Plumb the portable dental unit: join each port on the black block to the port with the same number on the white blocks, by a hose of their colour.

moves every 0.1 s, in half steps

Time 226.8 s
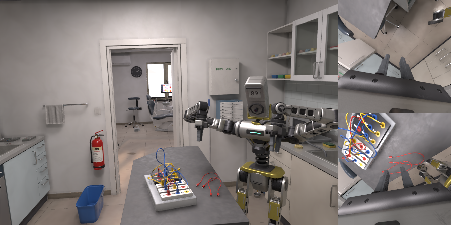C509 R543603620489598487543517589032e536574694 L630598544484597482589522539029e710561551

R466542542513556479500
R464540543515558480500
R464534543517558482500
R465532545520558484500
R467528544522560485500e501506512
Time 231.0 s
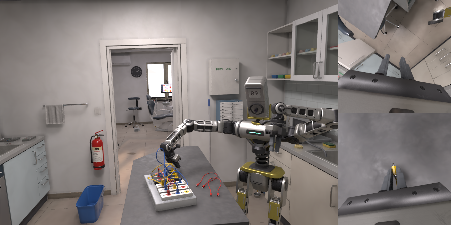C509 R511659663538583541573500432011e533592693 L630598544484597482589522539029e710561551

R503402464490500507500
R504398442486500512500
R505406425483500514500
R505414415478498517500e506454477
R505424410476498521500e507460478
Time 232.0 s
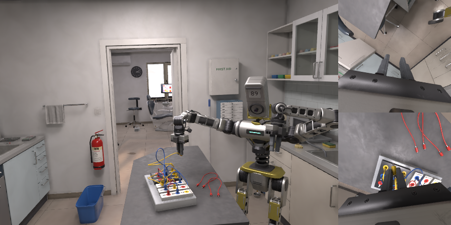C509 R514622615498600495575498434011e536574687 L630598544484597482589522539029e710561551

R506494397457498536500
R506498397459500535500
R504502396459500535500
R503508394460500534500e502498474
R505512393462500533500
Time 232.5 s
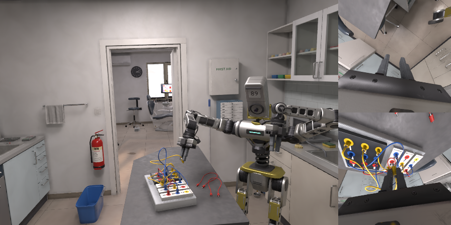C509 R515622586467585459576498435011e537573682 L630598544484597482589522539029e710561551

R507516389465498531500
R507522389469498528500
R507534389473500525500
R506546395478500522500
R504556413484500516500
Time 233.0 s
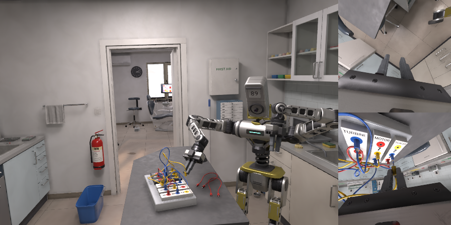C509 R518631557450563440577499436011e539579662 L630598544484597482589522539029e710561551

R502558438488500511500
R499552467493500507500
R498542487496500505500e505524482
R498524497
hold
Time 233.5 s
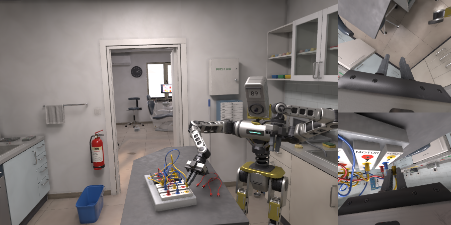C509 R518641550447557437577500436011e542587653 L630598544484597482589522539029e710561551

hold
hold
R498510501
R497518502
R497518499
R499514498
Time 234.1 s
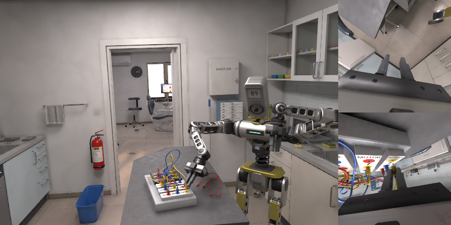C509 R517643550447557437577500436011e541589653 L630598544484597482589522539029e710561551

R502512499502500499500
R501512502
R499512503503500498500
R498516501
hold
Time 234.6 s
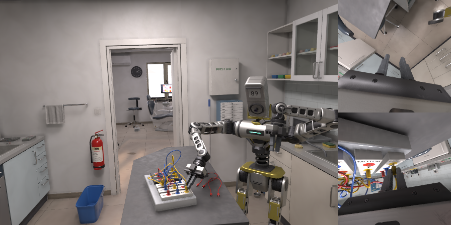C509 R517646550448558437577500436011e542590652 L630598544484597482589522539029e710561551

hold
hold
R501524502505500497500
R503534501
R503540501507500496500
R502546503
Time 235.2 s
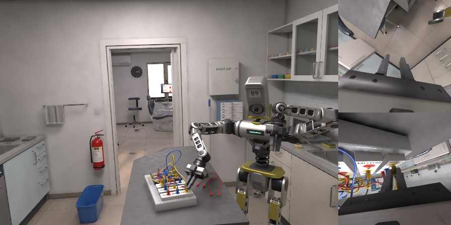C509 R517646550447558438576500436011e542591651 L631598545483597482589523539029e710561551

R502552503504500495500
R503556505502500496500
R501550502512500489500e508502487
R500546500522498483500
R501546502515498487500
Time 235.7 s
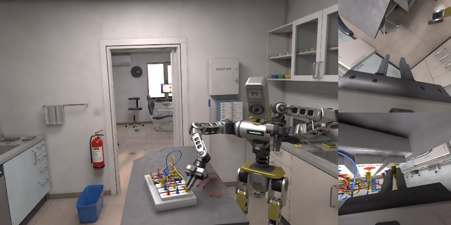C509 R517648550448560439577500436011e543591650 L631598545483597481589523539029e710561551

R501546502505500497500
hold
R503546501
hold
hold
R503532501504498495500
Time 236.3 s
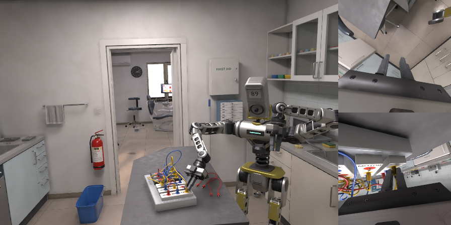C509 R517648550447558438576500435011e542591651 L631598545483597481589523539029e710561551

R502518499502498499500
R502506499500500500500
R501496497498500501500
R501494497
hold
hold
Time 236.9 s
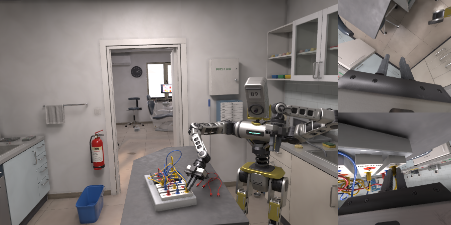C509 R517648550447558438576500435011e542591652 L630598544484597482589522539029e710561551

R501492497497500502512
hold
R500496500
hold
R504494509
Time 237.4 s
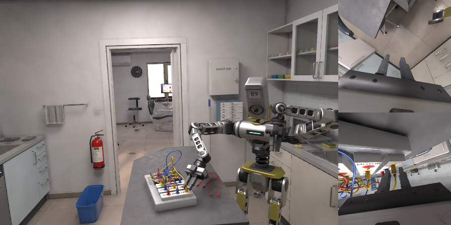C509 R518647550447557437576500436023e542591652 L630598544484597482589522539029e710561551

R516478520e492478520
R528452534e490458531
R537424545502498499500
R544412557505496497503
R547414570510494493500
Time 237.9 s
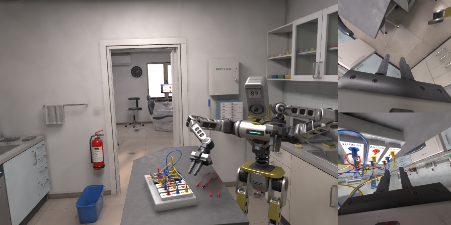C509 R527629562449559437578500437026e539580662 L630598544484597482589522539029e710561551

R549440580517490489500e495446571
R553474590520486484500e496462573
R553520590520486484503e491490566
R546568580518490488500e487518549
R537598566513494491500e485538532
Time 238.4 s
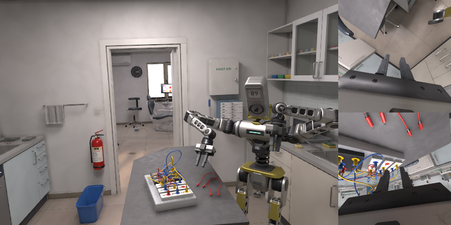C509 R540633584463574443584500446029e537574680 L630598544484597482589522539029e710561551

R532610555508496494500e487546516
R529604546505496497500e488546511
R523592535e491542501
R515572522502498499500
R508552512
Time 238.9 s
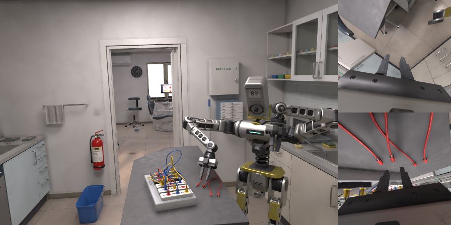C509 R546657594466576445585500448029e534585683 L630598544484597482589522539029e710561551

R503532505502500499500
hold
hold
hold
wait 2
R497500499
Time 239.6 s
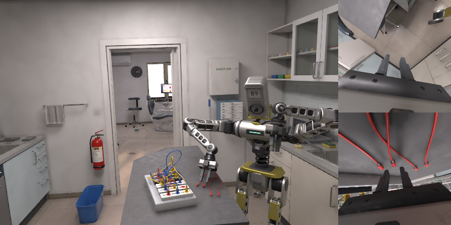C509 R547660594466577445585500448029e533588682 L630598544484597482589522539029e710561551

hold
hold
hold
R500510500
R500522500
R499526498
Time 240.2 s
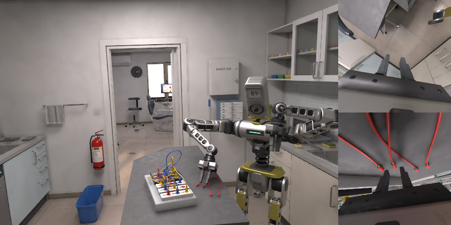C509 R546662594466577445585500448029e533589682 L630598544484597482589522539029e710561551

R500526500
R500520500
R500512500
R500506500
hold
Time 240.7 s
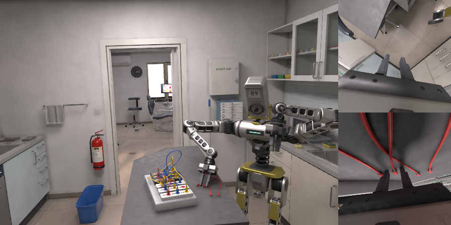C509 R546666594466576445585500448029e533592681 L630598544484597482589522539029e710561551

hold
R500502500500500500471
hold
hold
hold
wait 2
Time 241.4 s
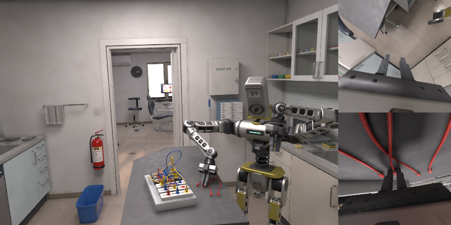C509 R546666594466576445585500448011e533592681 L630598544484597482589522539029e710561551

R500476500e501478504
R498446497e503460508
R494410487502496503500e507444510
R490386482506494508500e511432509
R485374478508492509500e516428506
